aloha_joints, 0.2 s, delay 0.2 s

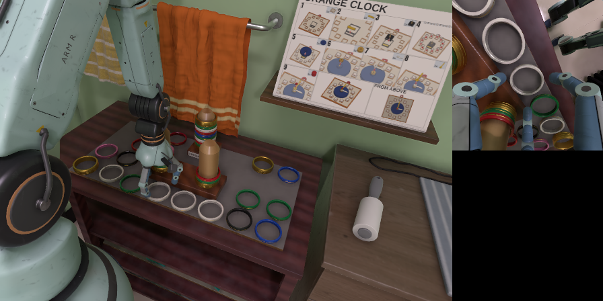R joints -2 29 133 -1 10 -119, 329 16 820, 0 0 -100, -53 85 0, 81, tips 0 -49 146, 42 24 146, -42 24 147. Torso joints 281. Base. Camera -165 -337 1411, 75 24 -62, 36 -93 8
[-0.043, 0.508, 2.323, -0.010, 0.181, -2.080, 0.57, 0.000, -0.049, 0.146, 0.042, 0.024, 0.146, -0.042, 0.024, 0.147, 0.281, 0.000, 0.000, 0.000]

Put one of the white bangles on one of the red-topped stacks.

[-0.044, 0.533, 2.320, -0.023, 0.152, -2.074, 0.58, 0.000, -0.049, 0.146, 0.042, 0.025, 0.146, -0.042, 0.025, 0.147, 0.281, 0.000, 0.000, 0.000]
